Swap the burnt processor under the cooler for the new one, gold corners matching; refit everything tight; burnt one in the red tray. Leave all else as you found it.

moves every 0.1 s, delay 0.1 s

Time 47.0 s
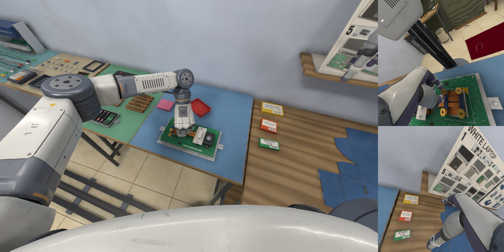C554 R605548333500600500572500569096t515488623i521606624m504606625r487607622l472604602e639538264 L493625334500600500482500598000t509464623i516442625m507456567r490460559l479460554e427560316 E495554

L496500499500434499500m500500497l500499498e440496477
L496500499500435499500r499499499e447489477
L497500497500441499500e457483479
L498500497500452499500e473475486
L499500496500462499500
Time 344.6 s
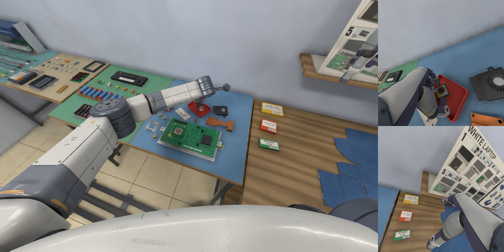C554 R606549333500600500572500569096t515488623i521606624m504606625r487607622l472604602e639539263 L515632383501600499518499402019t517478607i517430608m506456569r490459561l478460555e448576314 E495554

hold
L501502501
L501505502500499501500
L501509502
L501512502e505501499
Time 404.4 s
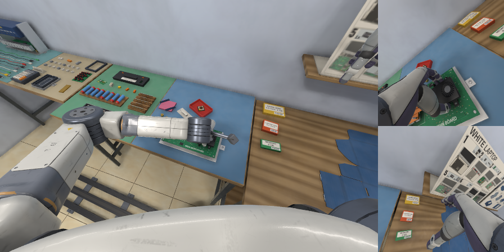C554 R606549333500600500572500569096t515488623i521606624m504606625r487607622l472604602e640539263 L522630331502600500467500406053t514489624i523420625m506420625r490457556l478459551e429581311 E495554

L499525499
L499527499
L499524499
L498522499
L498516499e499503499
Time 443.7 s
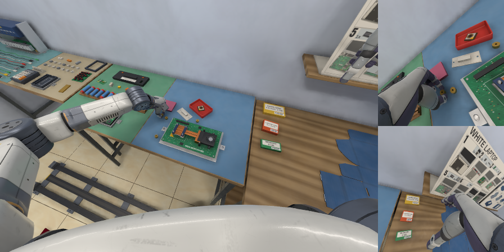C554 R606549333500600500572500569096t515488623i521606624m504606625r487607622l472604602e640538263 L466637370500600500465500406002t515466624i516441625m507456571r490460563l479461557e394577295 E495554

L500496500i501510497m500500497r500500497l501500498
L500491501m500500497r500500497l500500498
L500486501
L500485500m500500497r500499497l500500498
L500488499
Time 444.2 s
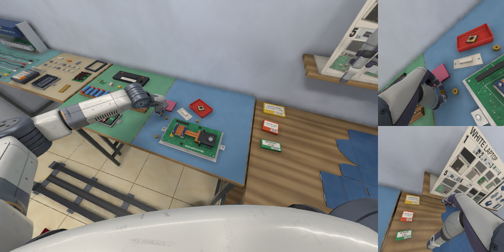C554 R606549333500600500572500569096t515488623i521606624m504606625r487607622l472604602e640538263 L466633371500600500465500406002t515466624i516441625m507456567r490460559l479460554e393576295 E495554

L500492500m500500497l500499498
hold
Lm500499498r500499499
hold
Lr500499499l500499499
L501500499500499500500e500497501
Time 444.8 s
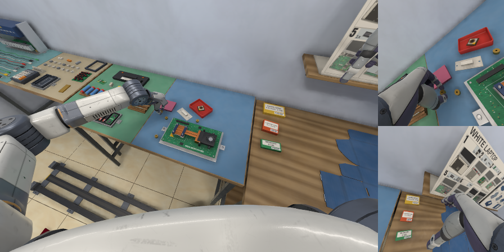C554 R606549333500600500572500569096t515488623i521606624m504606625r487607622l472604602e640538263 L466630371500600500465500406003t515466624i516441625m507455563r490459557l478459551e393574295 E495554

L504498496500492500500e501497502
L508496491500482500500r499498499
L516492483499465500500
L523489478499452500500
L528485474500442500500
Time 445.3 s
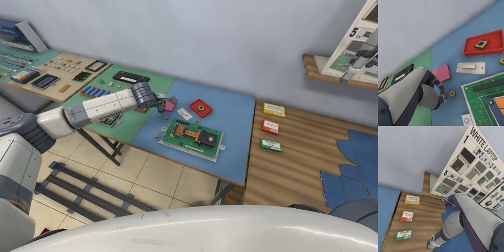C554 R606549333500600500572500569096t515488623i521606624m504606625r487607622l472604602e640538263 L470628366500600499497499400003t515466624i516441625m507455563r490457555l478458551e396575297 E495554

L528486473500439501500e561514528
L526487474500443501500e562507525
L524489477500449501500e555484526
L522492478499454501500e548455528
L518496481499457501500e543445525
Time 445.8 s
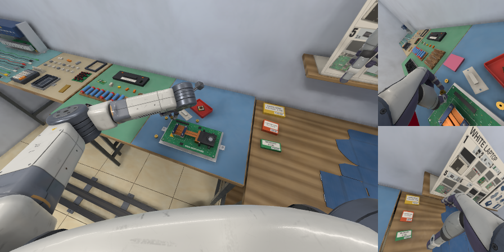C554 R606549333500600500573500569096t515488623i521606624m504606625r487607622l472604602e639538263 L483622354501600501579499438003t515466624i516441625m507455563r490457555l478458551e422579309 E495554

L514500484499464501500e536456516
L509504490499478501500e523478507
L504505495499490500500e512490503
hold
hold
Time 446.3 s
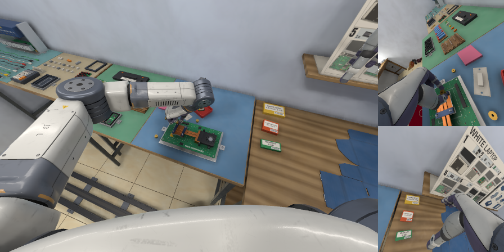C554 R606549333500600500573500569096t515488623i521606624m504606625r487607622l472604602e639538263 L488623348500600500597500476003t515466624i516441625m507455563r490457555l478458551e436562317 E495554

hold
hold
L500500501
L500501501e502494501
Le501492501
hold
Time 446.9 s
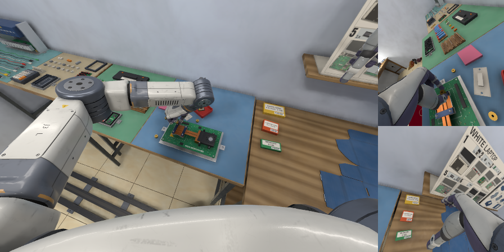C554 R606549333500600500572500569096t515488623i521606624m504606625r487607622l472604602e640538263 L488623349500600500597500476003t515466624i516441625m507455563r490457555l478458551e436561317 E495554

hold
hold
L500502500t502490497
L500504500e503496501
L500505500e503494501
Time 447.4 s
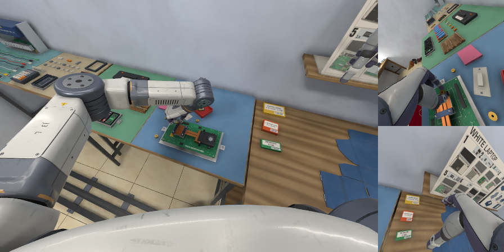C554 R606549333500600500572500569096t515488623i521606624m504606625r487607622l472604602e640538263 L488624349500600500597500476003t516466624i516441625m507455563r490457555l478458551e437560317 E495554

L500503500e502492501
L500502500
hold
hold
L500501500500524500500
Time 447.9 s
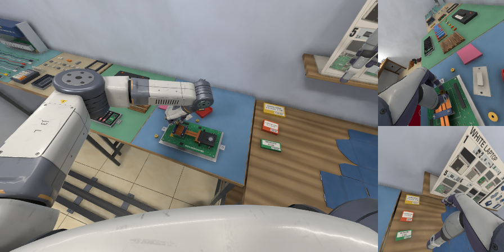C554 R606549333500600500572500569096t515488623i521606624m504606625r487607622l472604602e640538263 L488625349500600500597500476003t516466624i516441625m507455563r490457555l478458551e437557317 E495554

L500501500500549500500e475480498
L500500500500564500500
L500500500500565500500
L500500500500565500500e451481486
L500501500500565500500e452480483
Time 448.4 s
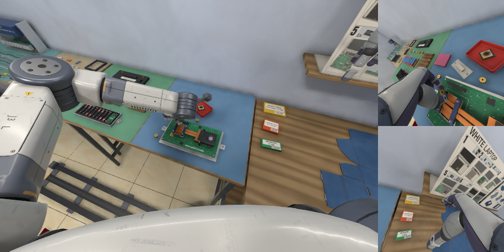C554 R606548333500600500572500569096t515488623i521606624m504606625r487607622l472604602e639538264 L488624349500600500545500411003t517466624i516441625m507455563r490457555l478458551e424549316 E495554

L500500500499566500500
L500500499499565500500t499490497e460483480
L499501499500558499500
L499501499500549499500e488476490
L500501499499543499500e510462498
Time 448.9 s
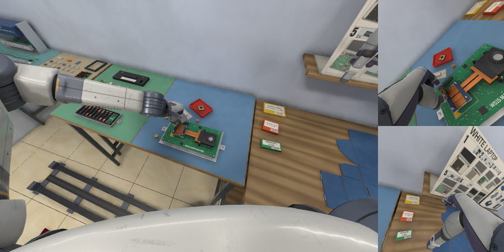C554 R606549333500600500572500569096t515488623i521606624m504606625r487607622l472604602e640538263 L488625348499600500445499417002t517465624i516440625m507455563r490457555l478458551e404540307 E495554

L500500500499534500500
L500500502500525499500e516476502
L500500503500519499500e497506500
L500500502500519500500
L499500501500519500500e478542497
